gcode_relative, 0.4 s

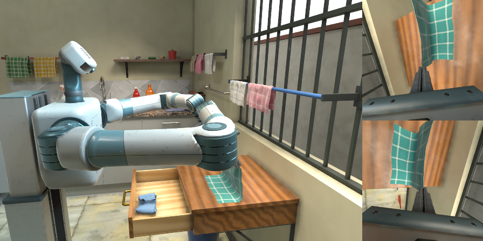R 675 -67 980, 50 0 -87, 87 0 50, 2. L 676 153 980, 50 0 -87, -87 1 -50, 2. Base. Camera 307 -906 1372, 16 96 -23, 99 -16 -1

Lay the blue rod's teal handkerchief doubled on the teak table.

T1 G91 G1 X21.8 Y-0.4 Z-21.0 A0.0 B0.0 C0.0 S0.0
T2 G91 G1 X22.3 Y0.5 Z-20.8 A0.0 B0.0 C0.0 S0.0
